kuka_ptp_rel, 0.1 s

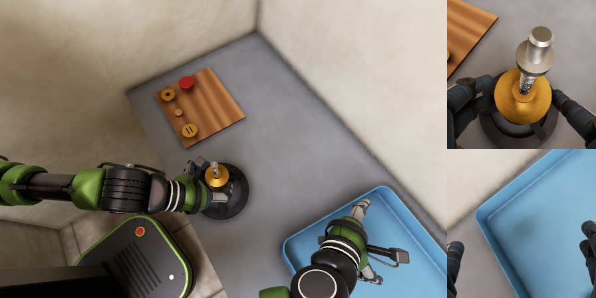R joints 24 8 90 44 -48 85, 655 -432 972, 57 -36 -74, -69 -69 -21, 126, tips 0 -75 146, 12 74 147, -12 74 147. L joints -47 3 94 -9 -43 136, 514 -110 940, 65 15 -75, 21 -98 -1, 61, tips 0 40 146, 12 -38 147, -12 -38 146. Torso joints 734. Base. Camera 428 -285 1522, 24 34 -91, 75 -66 -5

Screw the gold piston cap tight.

R: PTP_REL {A1 -0.03, A2 -0.02, A3 0.05, A4 -0.05, A5 0.00, A6 0.04}
L: PTP_REL {A1 -0.65, A2 0.80, A3 -1.07, A4 -3.30, A5 -1.12, A6 4.19}
L: GRIP(60.6)
